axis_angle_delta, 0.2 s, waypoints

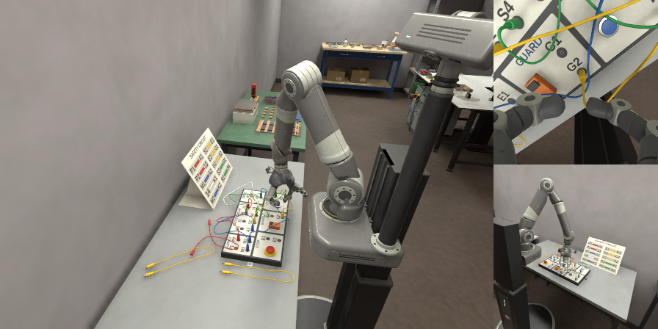R 267 -227 981, -10 10 -99, -76 -65 1, 23, tips 0 -24 158, 30 125 157, 0 22 160, -30 124 157. Base. Camera 303 886 1844, 10 -85 -51, -99 -13 2

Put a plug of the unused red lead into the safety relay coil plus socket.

position: 3.7 0.8 2.2; rotation: 0.02 0.10 0.99 17.4; gripper: 2.3; thumb: 0.0 0.0 0.0; index: 0.0 -0.1 0.1; middle: 0.0 0.0 0.0; ring: 0.0 0.0 0.0
